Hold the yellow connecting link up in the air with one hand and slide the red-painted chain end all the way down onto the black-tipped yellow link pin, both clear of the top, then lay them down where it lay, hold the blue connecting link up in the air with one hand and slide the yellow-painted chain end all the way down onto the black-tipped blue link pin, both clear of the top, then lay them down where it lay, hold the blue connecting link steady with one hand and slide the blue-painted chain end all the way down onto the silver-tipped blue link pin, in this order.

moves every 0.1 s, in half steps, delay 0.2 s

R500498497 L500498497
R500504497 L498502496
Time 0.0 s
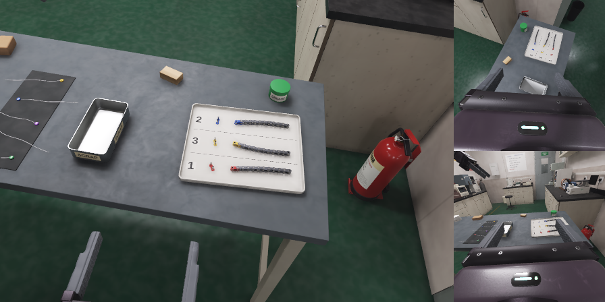C553 R481604290506508599600501494110e412626205 L429578395567573514516504401110e322550348

R498516496e499516501 L498514496e500516500
R498530496e499534501 L500530497e500534500
R500544497e499542499 L500542497e500542500
R499552499e494540498 L500550497e498542496
R499550499e496540499 L498548496e498542496
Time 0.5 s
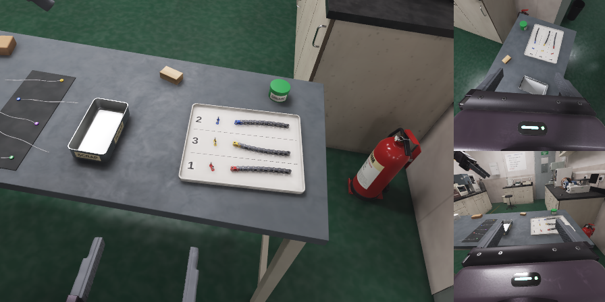C553 R481609290506509599600501494110e412630205 L429583395567573514516504401110e321553348

R500540497e499540501 L497540497e499542499
R500536497e501540501 L499536499e500540500
R500536497e501540501 L500536497e500540500
R500536497e501540501 L500534497e500540500
R498534496e501540501 L500534497e501540501
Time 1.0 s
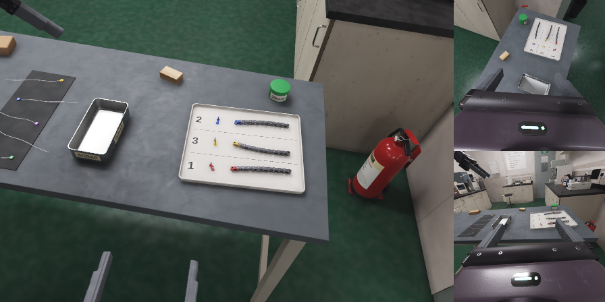C553 R481622290506508599600501494110e411641205 L429596395567573514516504401110e321565347

R498526496e504542501 L498526496e502538504
R500514497e504528501 L498512496e503524503
hold
L500498497
hold
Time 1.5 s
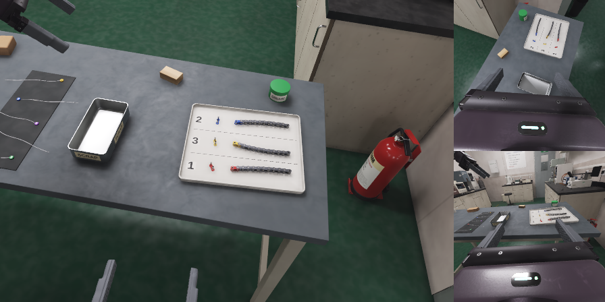C553 R481629290506509599600501494110e412651205 L429603395567573514516504401110e322575348

hold
R500498506489500501460e529508480 L516514503500500500460
R502498515475500501460e570516461 L533530511500500500460
R506498524463498502460e617522462 L548540519500500500460
R507498528458498502460e664516478 L555548522
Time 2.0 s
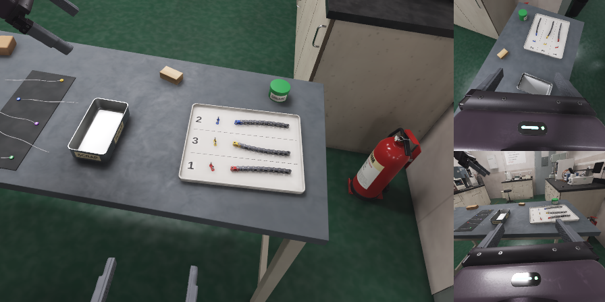C553 R481629291506515599600501494110e414652203 L431605396567573514516504401110e322575349

R509496526459500501460e688498485 L553546518500498500460
R507496522467502500460e683474487 L542536513500496500460
R502496518472500502460e675448484 L533526508503496500460
R501494517475500501473e671420489 L532524507503494500470
R505494521476500503500e659400502 L534526507500492500500
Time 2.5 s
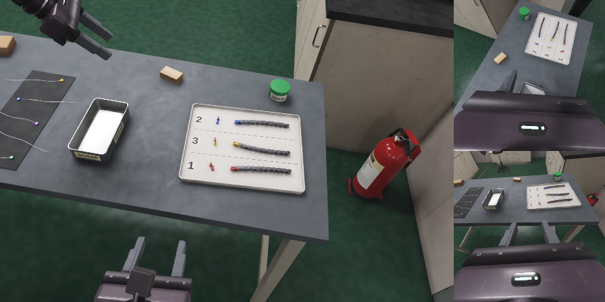C553 R483629300505548587600500494044e458652196 L445617401566574514518503402045e330575360

R514494539476498503500e638398535 L543532500497480503500
R519492557479498503500e611400562 L552536496495468506500
R518490570486498501500e580410563 L556538488493460507500
R519488581e554426554 L554532478494450510500
R516486576503496500500e533446541 L544522472494450510500
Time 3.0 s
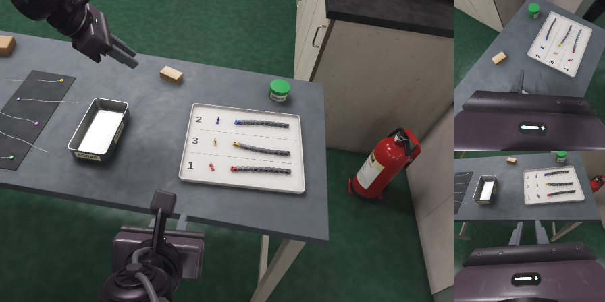C553 R487627311504567574600500494024e498627202 L457626402560576524536501407023e341576370

R510490546506496500500e517472520 L530512476495462506500
R503492521e506488508 L519506482496472504500
R498492511e502496507 L513504485496476504500
R498494511e500500508 L515506484497478503500
R502498513503500500500e499502507 L517510483496478502500e560484514
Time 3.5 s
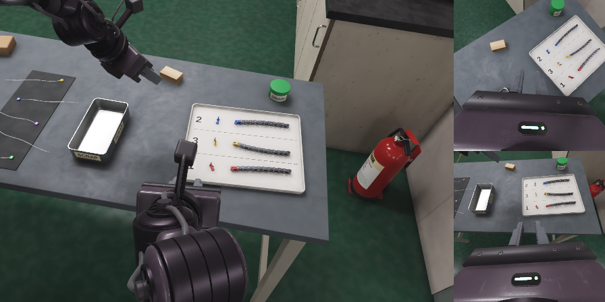C553 R491626325503567575600500496024e507614211 L467632397542582539567500426023e364582383

Re499504504 L520510480493474502500e563456511
L523508480494468500500e573446506
R497496497 L523510477494466498500e572444500
L527512476491460495500e578446494
L534518471490450491500e591452488
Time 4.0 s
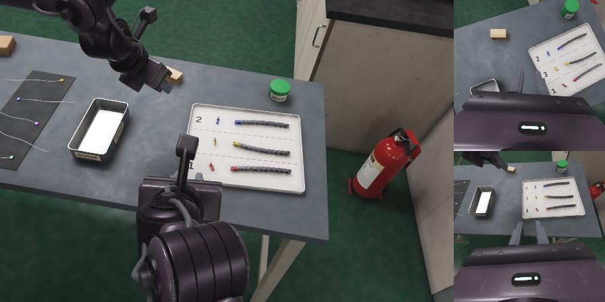C553 R491625328503566575600500496024e507614212 L473635392531584544584497446023e381575386

L541522467489446485500e595458480
L543520464488444481500e586460475
L543520464487444478500e582458468
L542520465487444478500e580460461
L541520467485444481500e574474462
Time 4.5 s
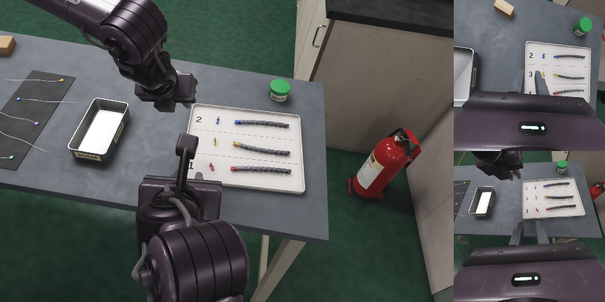C553 R491625328503566575600500496024e507614213 L484640385520586547598482493023e404562382

L541520467482444484500e571488462
L541522467481444488500e570500461
L541522467478444491500e567502458
L541520467476446494500e564510458
L541520467473448497500e561516458
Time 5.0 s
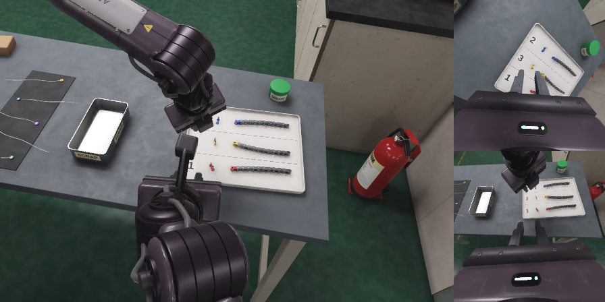C553 R491625328503566575600500496024e507614213 L496647376508591540583471548023e424556371

L539522468470446500500e560524457
L541518469472446502500
L537522471473448500500
L531526474477446496500
L523530480483444493500e520534486
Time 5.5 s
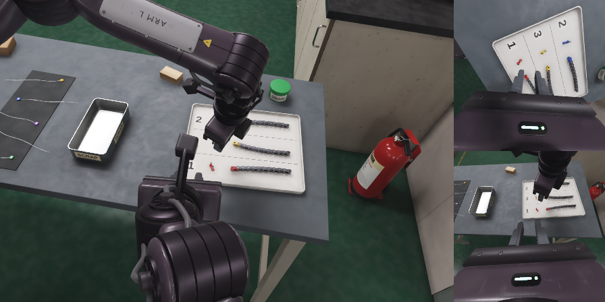C553 R491625328503566575600500496024e507614213 L508653367493599515546489588023e440561360

L511536488488444489500e500524506
L502534494495452488500
L499526499498464490500
L499516499500478494500
hold
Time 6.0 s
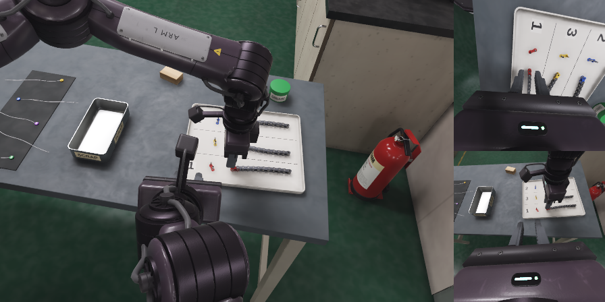C553 R491625328503565575600500496024e507614213 L513662364498600500497499600023e443570360

hold
hold
L497498500
hold
hold
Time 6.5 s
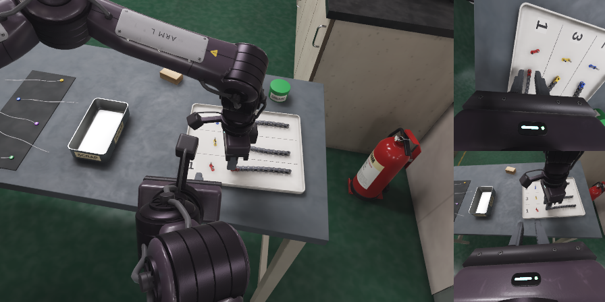C553 R491625328503565576600500496024e507614213 L513664364500600500491500600023e441571361

R497498497 L494498498
hold
R497498497
hold
L497498500
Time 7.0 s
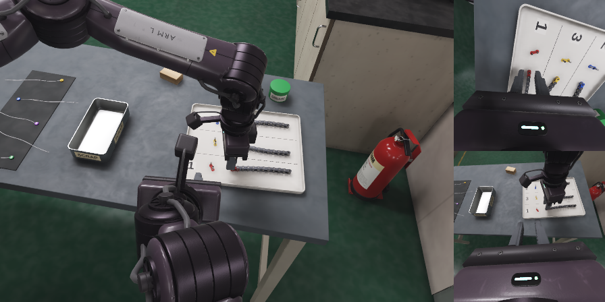C553 R491625327503565576600500496024e507614213 L512664364500600500491500600023e441571362

L497502500
L499518499
L501536496
L500538497
L499528499
L497514497
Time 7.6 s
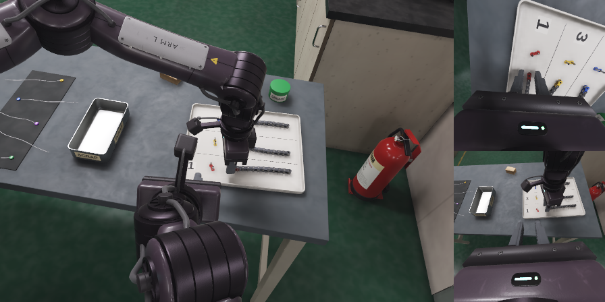C553 R491625327503566575600500496024e507614212 L513669364499600500491500600023e442574361

hold
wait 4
L497498497
hold
hold
hold
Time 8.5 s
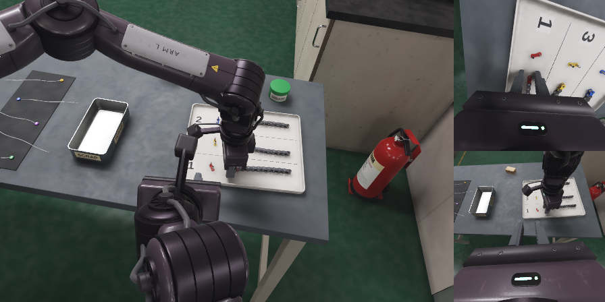C553 R491625327503566575600500496024e507614212 L513672364500600500491500600023e443576361

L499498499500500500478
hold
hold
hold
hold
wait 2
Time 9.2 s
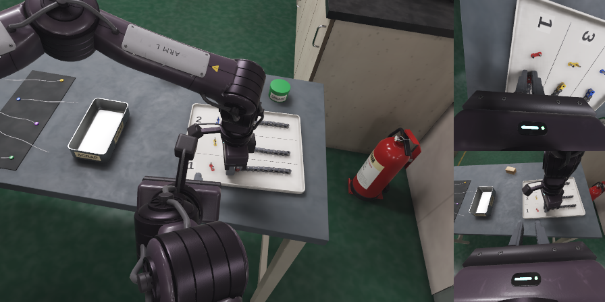C553 R491625327503566575600500496024e507614212 L513672364500600500491500600009e443576361

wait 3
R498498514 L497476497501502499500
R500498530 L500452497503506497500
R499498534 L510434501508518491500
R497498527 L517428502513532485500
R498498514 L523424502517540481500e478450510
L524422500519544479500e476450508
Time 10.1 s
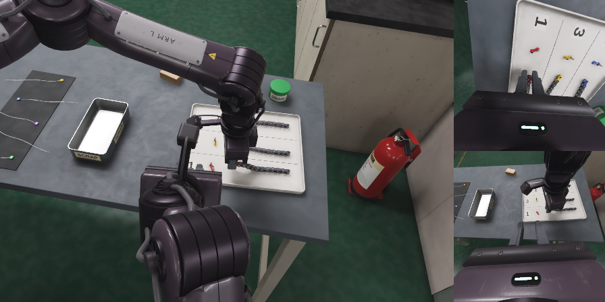C553 R491625333503566575600500496024e507613217 L514663364503600503498497600010e440571362

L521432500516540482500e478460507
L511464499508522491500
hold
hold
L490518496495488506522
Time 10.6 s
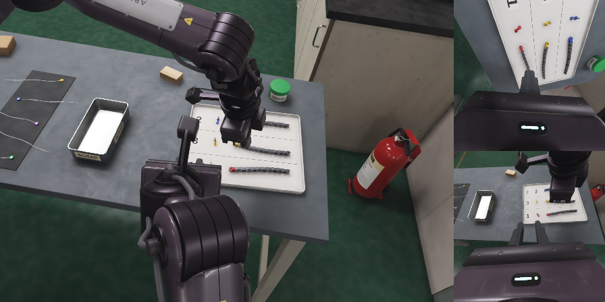C553 R491625335503565576600500496024e507613219 L520646364522597513530481594000e433559366

L480540495489474512500
L470562495484462518500
L466572493480456522500
L473560494484464518500
L480540495489476512500
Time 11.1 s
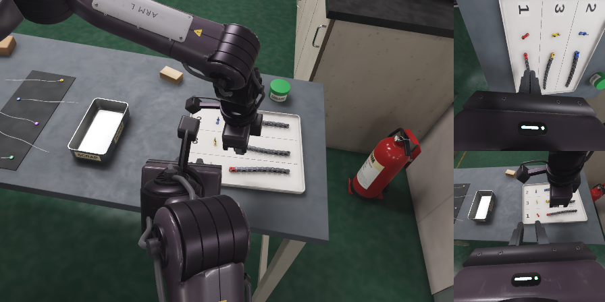C553 R491625335503566575600500496024e507613219 L516655364511599508514490599008e437565364

L487518496495486506500
hold
L497498497
hold
L499502499
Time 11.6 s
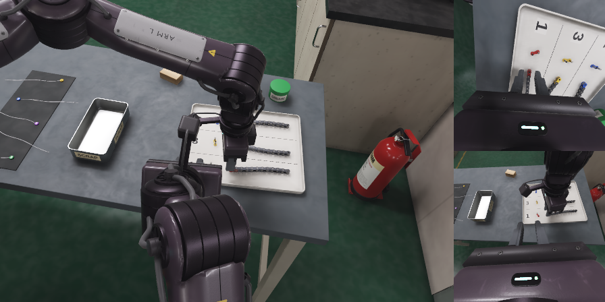C553 R491625335503566575600500496024e507613219 L512665363500600500493500600022e441572362

L499518499
L497532497500498500500
L496532496
L497524497
L499512499
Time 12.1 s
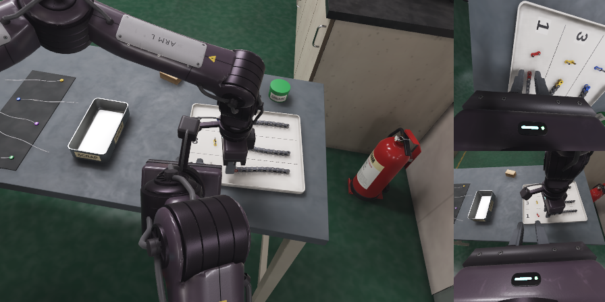C553 R491625335503566575600500496024e507613219 L512669363500600500493500600022e441574362

hold
L497498497
hold
hold
hold
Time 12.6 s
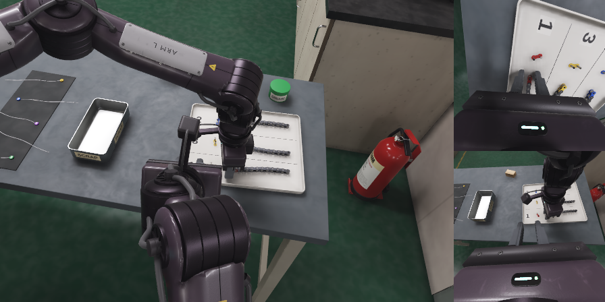C553 R491625335503566575600500496024e507613219 L512672363500600500493500600022e442577362

L497496497500500500478
hold
hold
hold
hold
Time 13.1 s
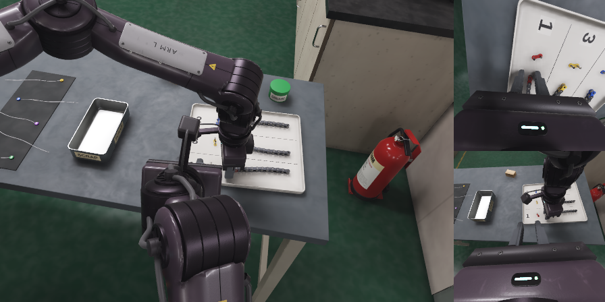C553 R491625335503566575600500496024e507613219 L512672363500600500493500600022e442576362

hold
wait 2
L499476499e503484497
R500500500 L501452499503506497500
L508436500508520491500
L516430501513532485500
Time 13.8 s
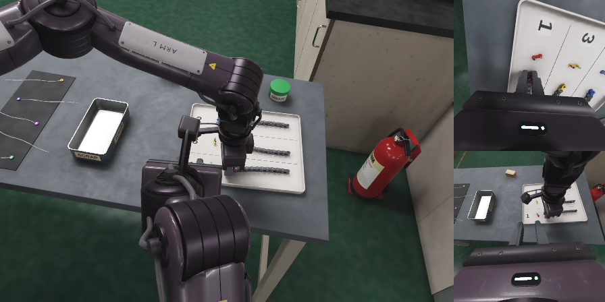C553 R491625335503566575600500496024e507613219 L512670363500600500493500600009e441575362

L523422502517540481500
L524422500517544481500
L527424500519544479500e475454504
L524426500519544479500
L513432498516548485500
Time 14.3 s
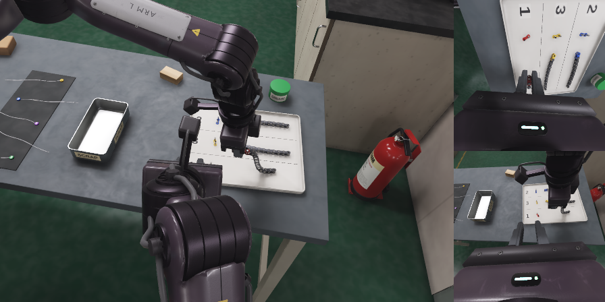C553 R491625335503565575600500496024e506613219 L517651363516598510523487596009e435562366

L500440494512550492500
L481456491507552501500
L464468489505554510500
L450480487504554517500e482474500
L441488485503552521500e490474494
